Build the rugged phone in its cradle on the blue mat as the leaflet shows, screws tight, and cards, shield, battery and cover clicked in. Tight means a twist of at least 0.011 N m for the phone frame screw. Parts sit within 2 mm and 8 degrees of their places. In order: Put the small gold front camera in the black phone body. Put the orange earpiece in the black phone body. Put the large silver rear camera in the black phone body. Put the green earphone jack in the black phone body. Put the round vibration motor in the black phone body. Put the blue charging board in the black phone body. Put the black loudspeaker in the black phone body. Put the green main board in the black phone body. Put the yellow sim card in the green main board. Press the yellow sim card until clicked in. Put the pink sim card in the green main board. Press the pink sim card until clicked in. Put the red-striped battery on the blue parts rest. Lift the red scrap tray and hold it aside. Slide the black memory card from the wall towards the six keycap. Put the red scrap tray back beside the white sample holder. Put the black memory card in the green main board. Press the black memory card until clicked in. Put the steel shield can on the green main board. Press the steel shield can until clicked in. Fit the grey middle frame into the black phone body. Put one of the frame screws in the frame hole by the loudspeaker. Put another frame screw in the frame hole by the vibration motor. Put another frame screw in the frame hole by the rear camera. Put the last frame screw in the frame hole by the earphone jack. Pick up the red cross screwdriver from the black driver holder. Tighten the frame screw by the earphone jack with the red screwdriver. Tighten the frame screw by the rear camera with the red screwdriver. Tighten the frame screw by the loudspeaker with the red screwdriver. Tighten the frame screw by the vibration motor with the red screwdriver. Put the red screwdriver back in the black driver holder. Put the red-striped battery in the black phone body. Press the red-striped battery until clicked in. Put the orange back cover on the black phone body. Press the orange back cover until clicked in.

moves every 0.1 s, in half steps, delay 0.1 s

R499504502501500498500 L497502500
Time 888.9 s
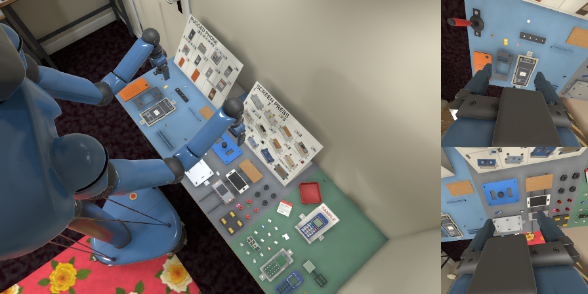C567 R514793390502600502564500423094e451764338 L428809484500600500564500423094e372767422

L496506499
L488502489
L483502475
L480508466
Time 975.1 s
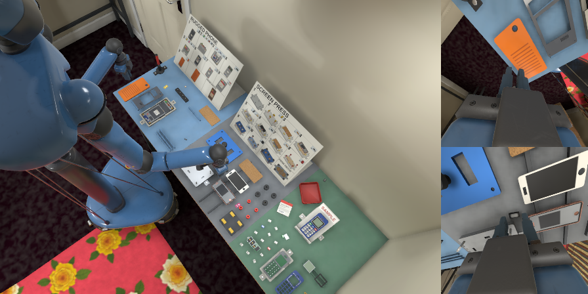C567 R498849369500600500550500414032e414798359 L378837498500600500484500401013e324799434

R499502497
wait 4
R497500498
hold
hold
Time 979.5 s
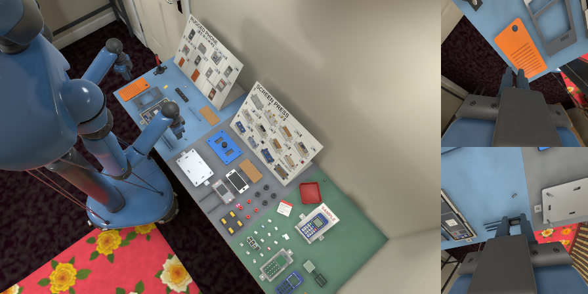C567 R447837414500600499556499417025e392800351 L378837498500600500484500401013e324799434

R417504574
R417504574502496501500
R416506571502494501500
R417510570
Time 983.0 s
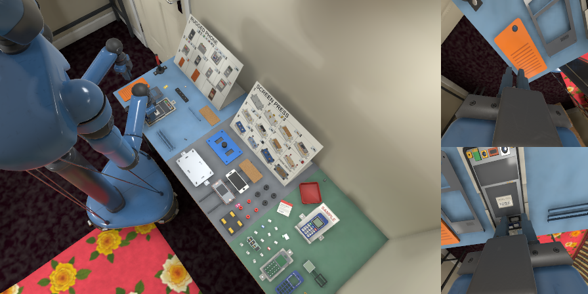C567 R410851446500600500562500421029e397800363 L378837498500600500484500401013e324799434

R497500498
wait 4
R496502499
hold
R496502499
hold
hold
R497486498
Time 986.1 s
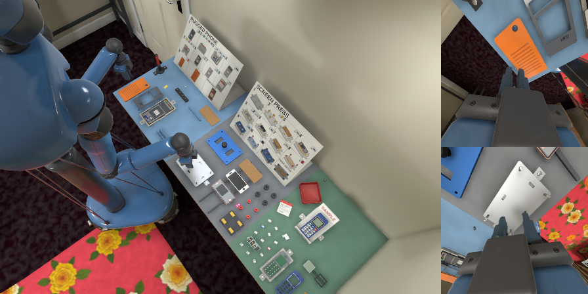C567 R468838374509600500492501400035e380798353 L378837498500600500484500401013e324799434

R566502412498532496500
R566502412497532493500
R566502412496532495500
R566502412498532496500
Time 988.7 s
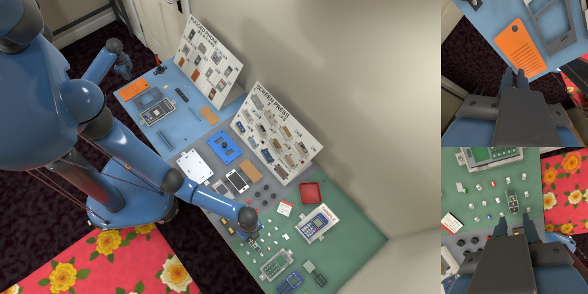C567 R532837292512598483420500440035e448780332 L378837498500600500484500401013e324799434

B501476500
B501478500
hold
hold
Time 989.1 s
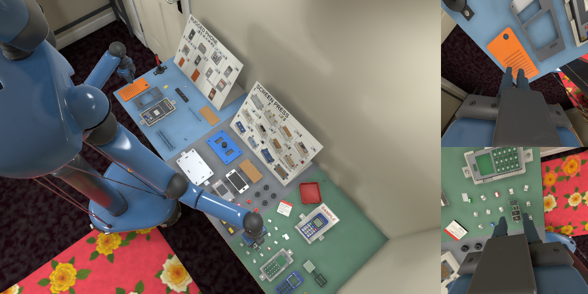C567 R538838285512598483420500440035e453780326 L384837491500600500484500401013e329799428

hold
hold
hold
hold
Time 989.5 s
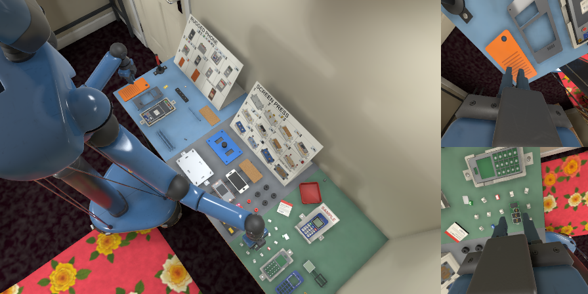C567 R538837286512598483420500440035e454780326 L383837492500600500484500401013e330799428

hold
hold
hold
hold
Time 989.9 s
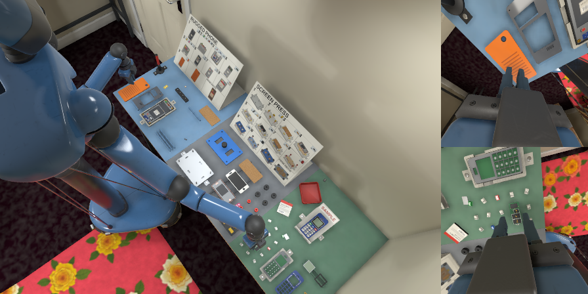C567 R538838284512598484420500440035e453780326 L385837490500600501484501401013e330799428

R493500503 L494500501
R497510498500498500500
R500526493
R501534491500498500500
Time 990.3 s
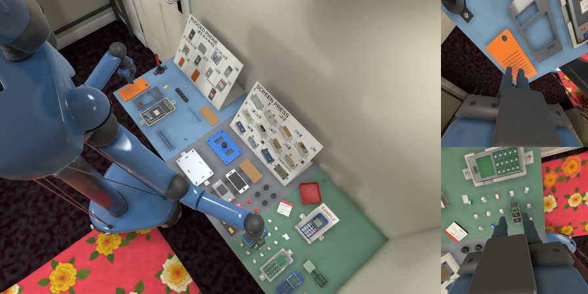C567 R538838286512598483420500439035e454780326 L384836491500600500485500401013e330799428

R501534491
R498530492
R496522495501498498500
R494514498
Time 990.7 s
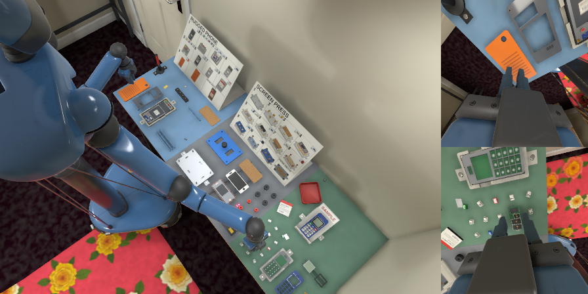C567 R539846283512598483421499439035e455778324 L384836491500600500484500401013e330799428

hold
R497502498
hold
R496500499
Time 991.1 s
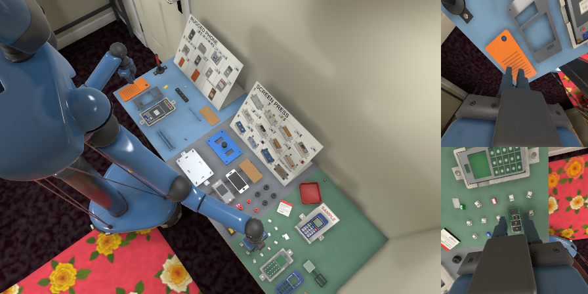C567 R539848283513598484422500438035e455778324 L384836491500600500484500401013e330799428

hold
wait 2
R497498498
hold
hold
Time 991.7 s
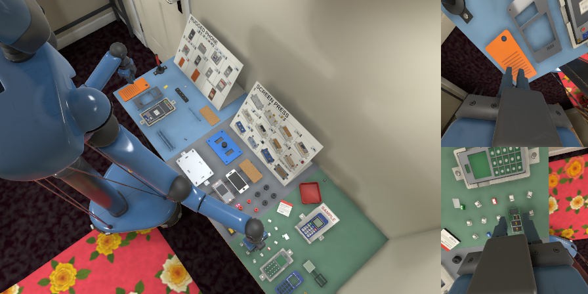C567 R539847283513598484422500438035e455778324 L384836491500600500484500401013e330799428

R496500499
hold
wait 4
R496506499
R494514498
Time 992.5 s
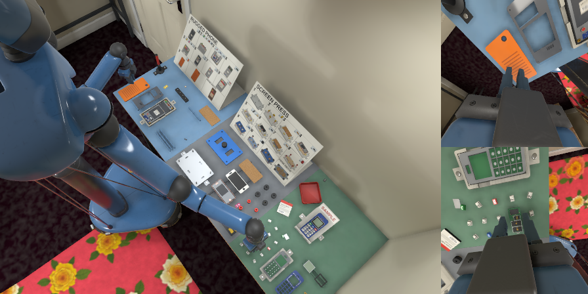C567 R539848283513598484422500438035e455778324 L384836491500600500484500401013e330799428

R493522500
R494528498499502502500
R496524499
R494514501
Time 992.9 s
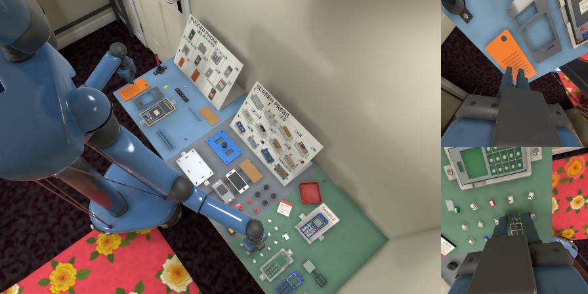C567 R539853283512598483421499438035e457777324 L384836491500600500484500401013e330799428

R493506500
hold
R493498500
R493498500501500498492
hold
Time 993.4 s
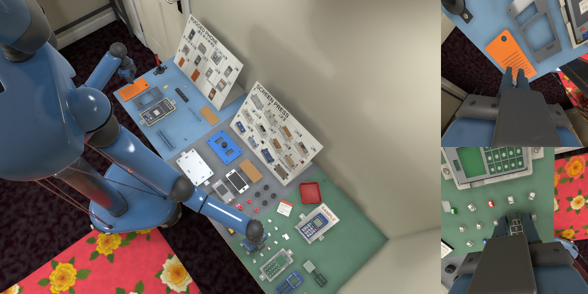C567 R539854283512598483421499438035e458776323 L384836491500600500484500401013e330799428

R493500500500500500500
hold
hold
hold
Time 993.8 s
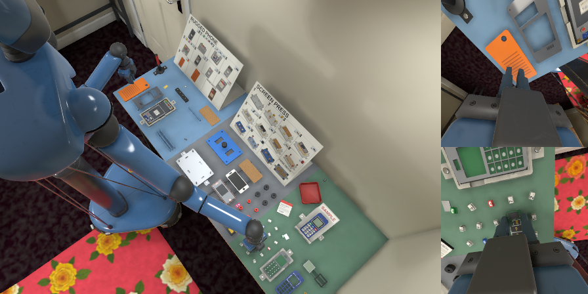C567 R539854283513598483421500438029e457776323 L384836491500600500484500401013e330799428

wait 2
R493482500 L492504502500496500500
R494462501 L485504504500490500500
R493446507 L473504511500486500500
R485438519 L462504518500482500500
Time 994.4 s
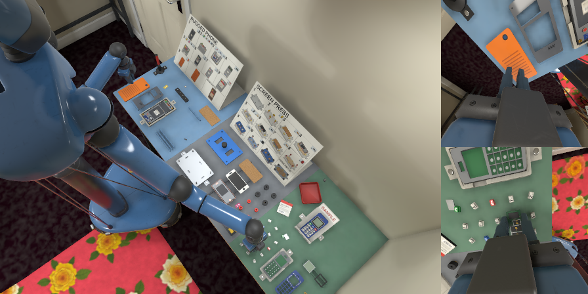C567 R539851283513598483421500438029e456778324 L383837492500600500488500401013e330799427

R469448542 L451504523500482500500
R456462566 L446504524501482498500
R446480581 L448504523501482498500
R442494586500500500500 L458504520500484500500
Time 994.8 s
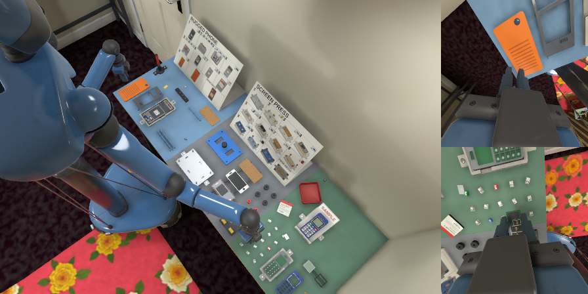C567 R534839293513598483421500438029e447785331 L374837496500600500502500400013e330799425

R444502588 L469504513499490502500
R444504588 L480504508500494500500
R441506588
R441504588
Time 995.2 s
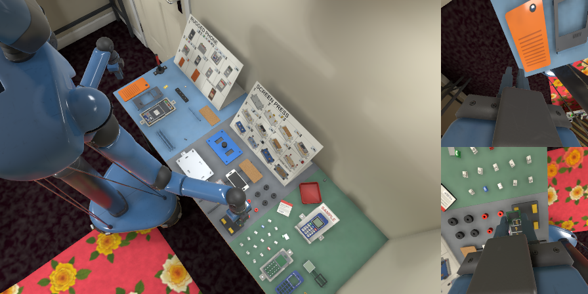C567 R521837312513598483421500438029e433794341 L367837500500600500511500401013e332799425

R442504586
R442504586
R442504586
R442504586
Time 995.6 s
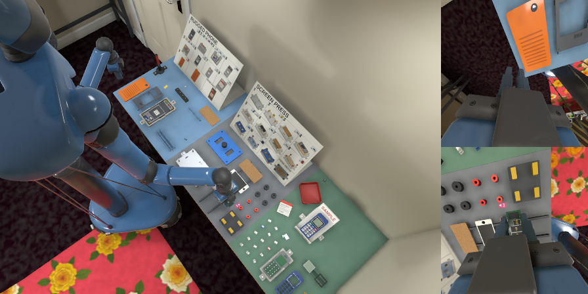C567 R509838332513598483421500438029e419798348 L367837500500600500511500401013e331799424

R444504588
R445504586
R443504585
R442504586
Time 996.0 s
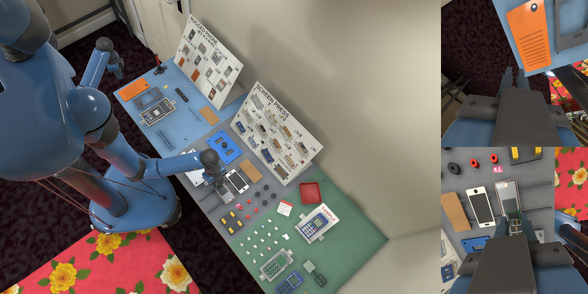C567 R496838352513598483421500438029e406800351 L367837500500600500511500401013e331799424

R444504588
R444504588
R443504589
R443504589
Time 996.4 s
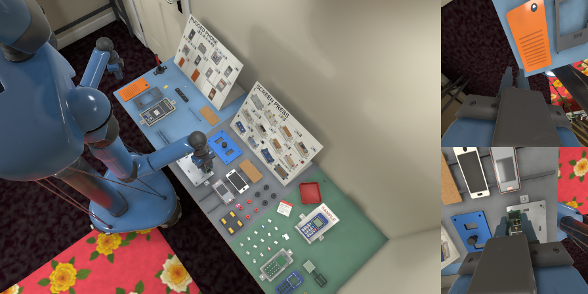C567 R484838371513598482421500438029e399800349 L367837500500600500511500401013e331799424

R443504589
R443504589
R443504589
R443504589
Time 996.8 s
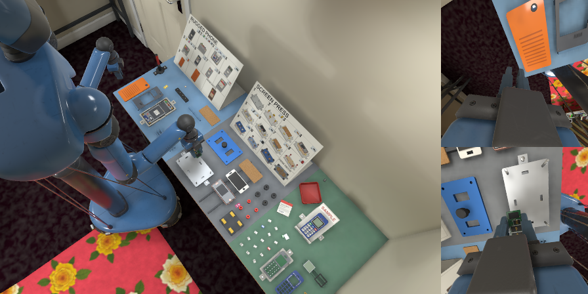C567 R472838390513598483421500438029e399800348 L367837500500600500511500401013e331799424

R442504591
R442502591
R442502591
R443502592
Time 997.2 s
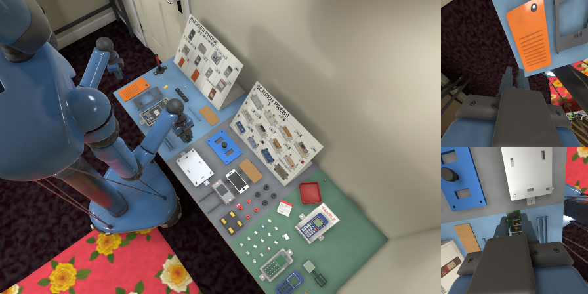C567 R459838410513598483421500438029e403800352 L367837500500600500511500401013e331799424

R442502591
R442502591
R442502591
R442502591
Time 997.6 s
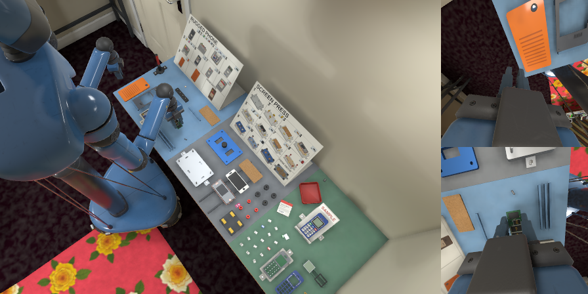C567 R447838429513598483421500438029e407799363 L367837500500600500511500401013e331799424

R442504591
R443508589
R449522579
R456536566
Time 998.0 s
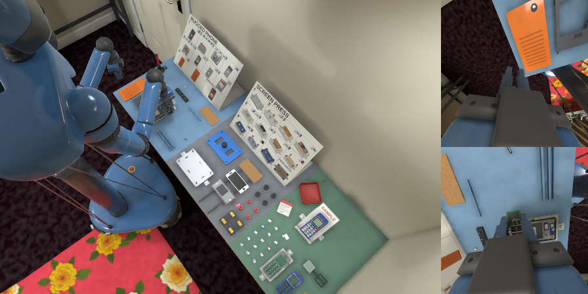C567 R434839449513598483421500438029e407795378 L367837500500600500511500401013e331799424

R469544542
R483546522
R493538507
R496524499
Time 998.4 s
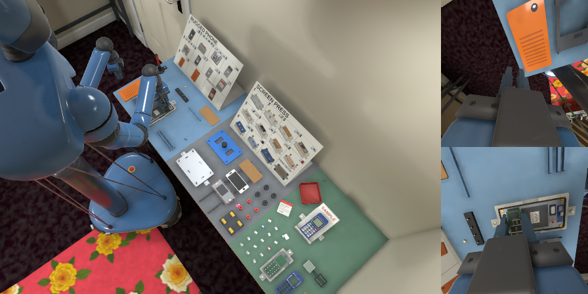C567 R428848460513598483421500438029e406792386 L367837500500600500511500401013e331799424

R498512496
hold
hold
hold
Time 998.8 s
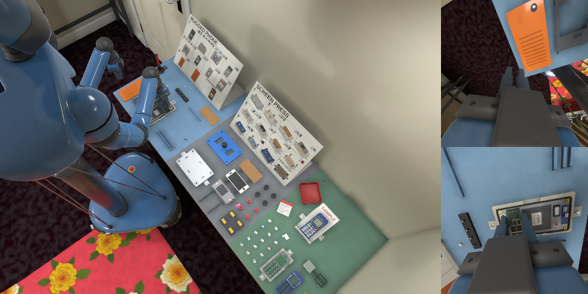C567 R428851460513598483421500438029e406792386 L367837500500600500511500401013e331799424

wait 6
R498504499
R498508499502500501500
R498510499
R498510496
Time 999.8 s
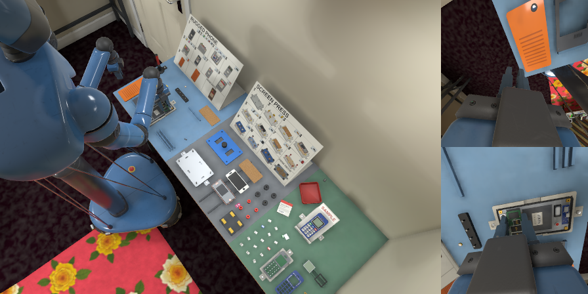C567 R428852460512598484421500438029e406793386 L367837500500600500511500401013e331799424

hold
R497502498500500500504
hold
hold
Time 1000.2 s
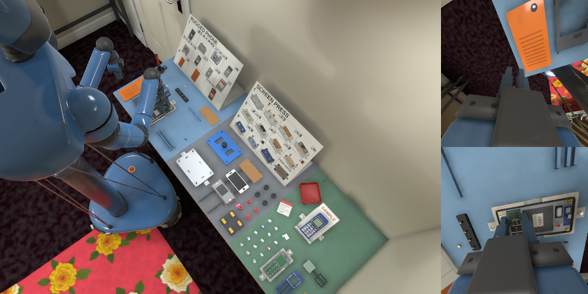C567 R428853460512598484421500438029e406793386 L367837500500600500511500401013e331799424

R497494498
R497488498
R497488498
R497488498
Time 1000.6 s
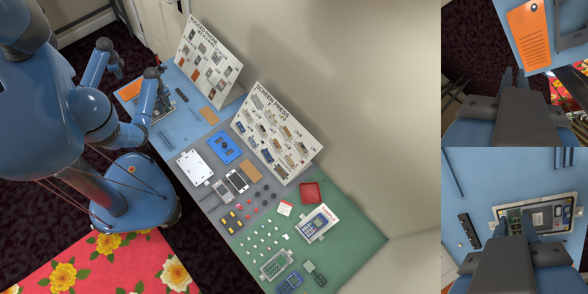C567 R428852460512598484421500438033e406793386 L367837500500600500511500401013e331799424

hold
hold
hold
hold
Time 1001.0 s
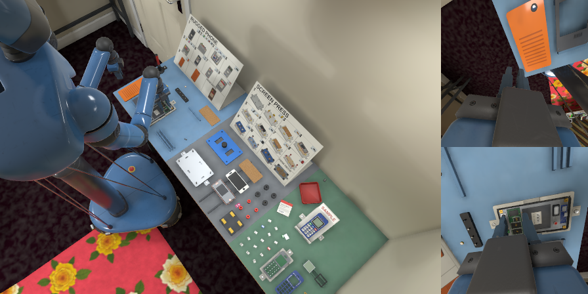C567 R428850460512598484421500438033e406793386 L367837500500600500511500401013e331799424

hold
R499500497
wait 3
R497486498 L503504499499504497503
R499468494 L514504497500508493500
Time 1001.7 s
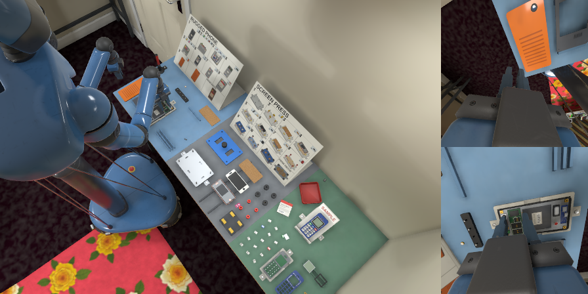C567 R428850460512598484421500438033e406793386 L367837500500600500511500401013e331799424

R504458483502500501500 L529506496500514486500
R513456466502498501500 L543508493500520478500
R525464442503496502500 L560510492499524476495
R534478424503496502500 L576512491499524476500
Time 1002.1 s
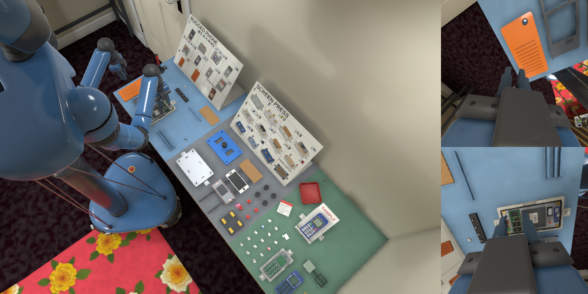C567 R430841456512598485422500438033e407794383 L374838499510599500500500400016e331799424

R538492415505496503500 L589514490498524474500
R538498410505494503500 L594514488496524473500
R538500410504494505500 L597514488495524475500
R540502411504494505500 L598514486494524477500
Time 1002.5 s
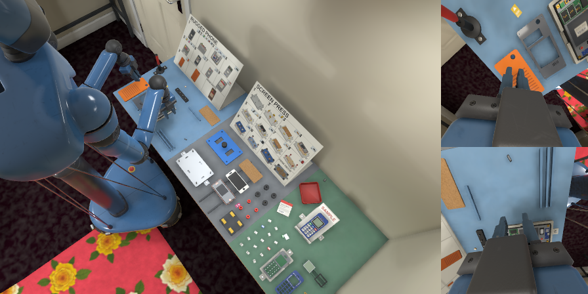C567 R439838438509599490424500435033e407798366 L394841498528596495481500402011e332800429

R539502413503494502500 L598514486492524476500
R539502413503494502500 L595514487492524476500
R540502411505494503500 L587516488492522476500
R540502411505494503500 L575520488491522477500
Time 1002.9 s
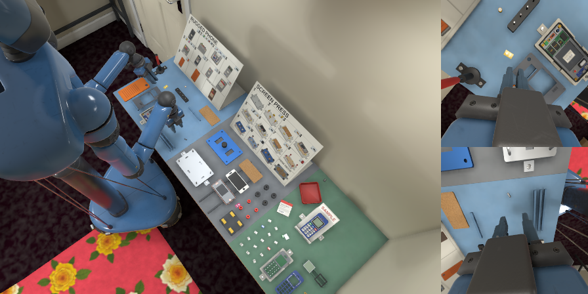C567 R449837419506600494427500431033e403800352 L416844495543589483463500407011e338800438

R540502411504494505500 L553526490492518483500
R539502413504494505500 L531530494493512488500
R536502418503496502500 L512526496
R533502426503496502500 L501518498
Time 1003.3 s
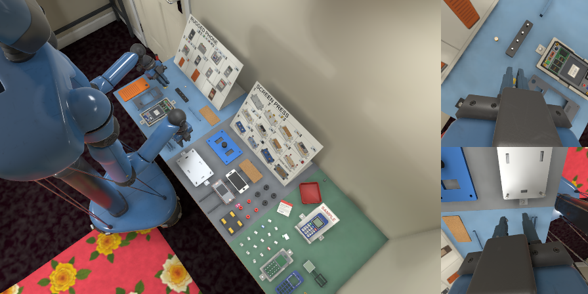C567 R458837400502600498431500428033e396800345 L429849493551581471451500413011e344799445

R527502438 L497510498
R521504451500498500500 L497506498
R515504467
R509502479
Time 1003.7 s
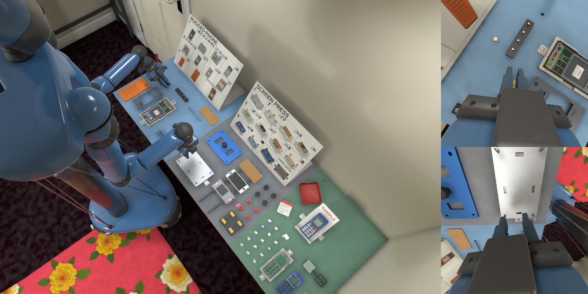C567 R465837387500600500432500426033e392799345 L430851493551581471451500413011e344799445

R502502489
hold
R497504498500500500500
hold
hold
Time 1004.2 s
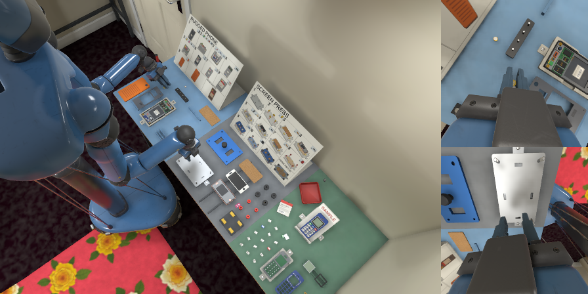C567 R466837384500600500432500426033e392799345 L430852493551581471451500413011e344799445

R499502497
L498500499
hold
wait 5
L498504496
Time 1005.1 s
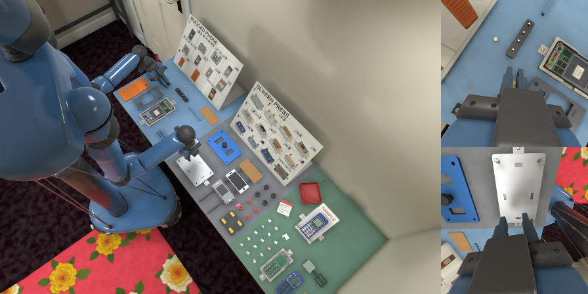C567 R467837384500600500432500426033e392799346 L430851493551581471451500413011e344799445

L498508496500502500500
L499514497
L498516499
L497514498
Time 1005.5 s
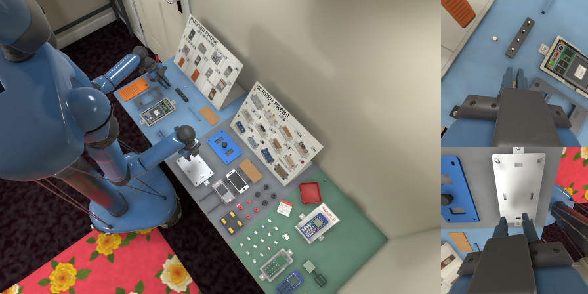C567 R466837384500600500432500426033e392799346 L430853493551581471450500413011e344799445

L497510498
hold
hold
hold
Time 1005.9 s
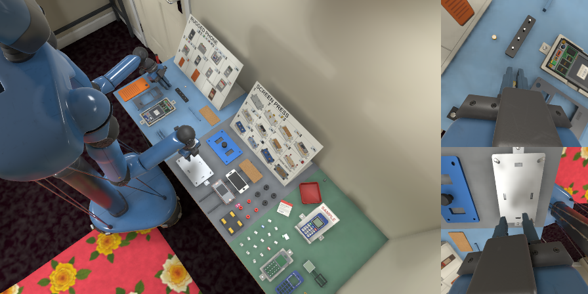C567 R466837384500600500432500426033e392799346 L430855493551581471450500413011e344799445

L493506500
L488508504
L480508508500500500500
L472508513500498500500
L471508514500490500500
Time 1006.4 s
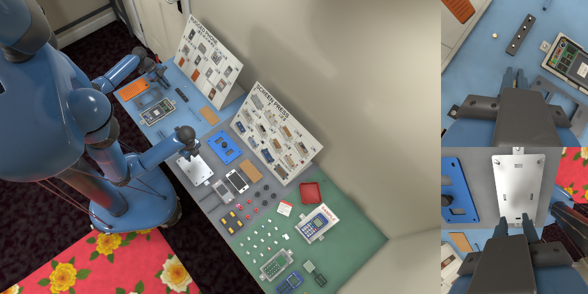C567 R467837384500600500432500426033e392799345 L429854494552580470450500413011e344799445

L474508514501482503500
L472508513502486504500
L469508510
L468508512
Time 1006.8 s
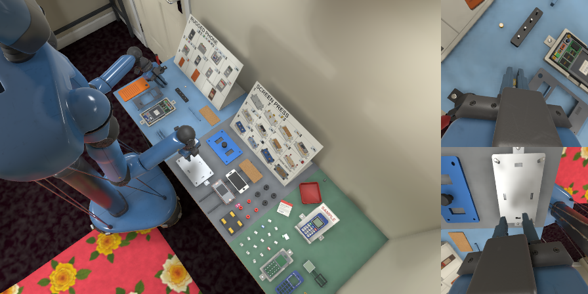C567 R466837384500600500432500426033e392799346 L424854497554580475458500409011e341799443

L467508514
L464508514
L462508513
L464508514
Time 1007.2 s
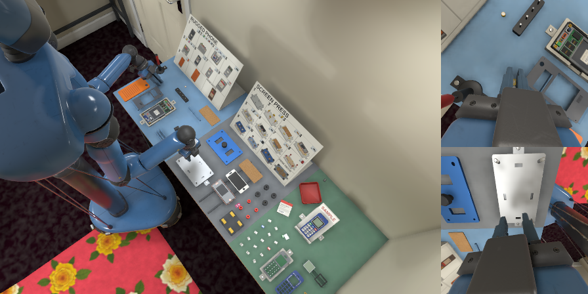C567 R467837384500600500432500426033e392799346 L418854500554580475458501409011e340800442

L465508513
L468508512501506503500
L471508507499512502500
L474508507499520502500
